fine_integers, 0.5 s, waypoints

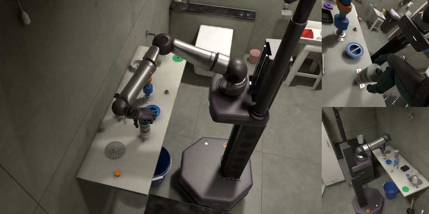R 470 162 947, 0 1 -100, -78 -62 0, 67, tips 15 6 124, 24 88 125, 6 87 126, -10 40 66, -21 39 60. Base. Camera 285 961 2070, 8 -63 -77, -99 -12 0
46991,16175,94692,-28245,13627,68,6665,1468,582,12426,2378,8755,12549,621,8740,12576,-1023,4043,6569,-2146,3881,5960,0,0,0

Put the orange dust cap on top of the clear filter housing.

47214,16053,97838,-30626,7048,-62,6684,1419,552,12431,2374,8760,12546,617,8734,12580,-1026,4045,6570,-2111,3884,5972,-6,13,0
